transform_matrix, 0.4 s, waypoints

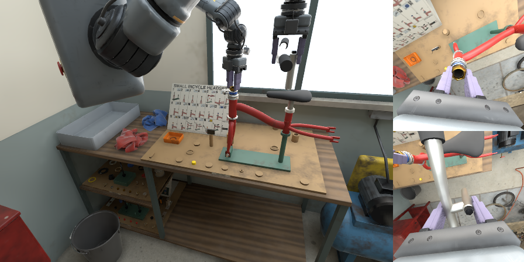R 514 -240 539, 0 0 -100, 64 -77 0, 61. L 508 1 391, 0 0 -100, 8 -100 0, 31. Base. Camera -79 -694 698, 42 75 -50, 85 -52 -6
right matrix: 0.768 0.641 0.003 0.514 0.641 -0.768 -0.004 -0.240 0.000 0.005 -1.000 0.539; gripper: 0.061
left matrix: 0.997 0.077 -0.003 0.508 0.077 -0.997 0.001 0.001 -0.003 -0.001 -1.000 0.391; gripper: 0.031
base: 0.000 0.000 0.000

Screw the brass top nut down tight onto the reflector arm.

right matrix: 0.766 0.643 0.000 0.515 0.643 -0.766 0.001 -0.240 0.001 -0.001 -1.000 0.541; gripper: 0.051
left matrix: 0.720 -0.694 -0.001 0.510 -0.694 -0.720 0.003 0.002 -0.003 -0.001 -1.000 0.390; gripper: 0.000
base: -0.001 -0.001 0.000
